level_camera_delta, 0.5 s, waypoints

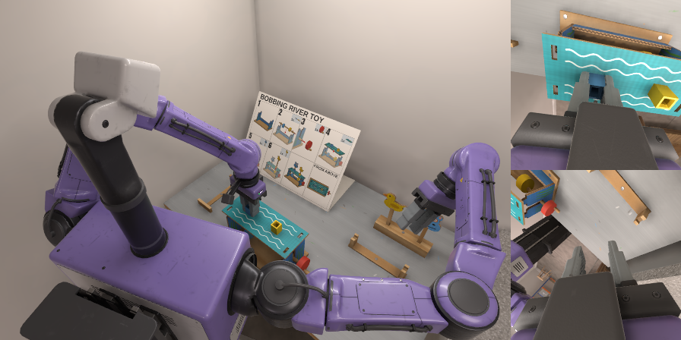R 344 689 481, -51 84 -19, 85 53 5, 36. L -63 736 594, 0 100 0, 73 0 -69, 22. Base. Camera 898, -5 70 72, 100 7 0

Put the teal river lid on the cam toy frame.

R572504544532442462500 L500499500500500500479 B500500500
